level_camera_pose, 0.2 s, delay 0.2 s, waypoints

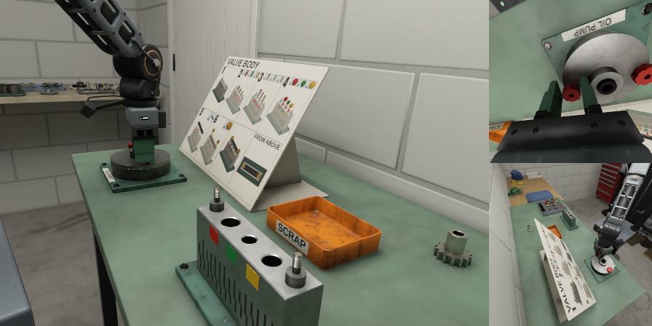R -206 228 696, 0 100 -1, -39 1 92, 33. Camera 297, 1 33 95, 100 -4 0
R449557424500600499461501592033

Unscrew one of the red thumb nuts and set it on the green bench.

R448557424500600499473501596019
